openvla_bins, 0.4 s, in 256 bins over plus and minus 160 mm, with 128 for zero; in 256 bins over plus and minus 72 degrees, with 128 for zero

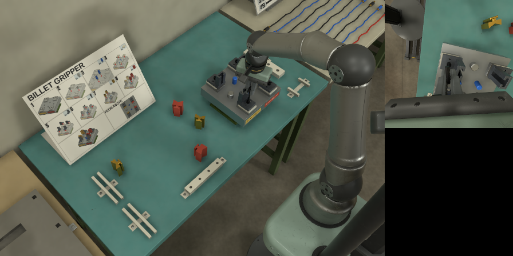R 204 -132 1376, 0 57 82, -89 -37 26, 6. Base. Camera 1251, 0 -57 -82

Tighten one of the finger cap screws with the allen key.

128 128 128 128 157 170 1 128 128 128
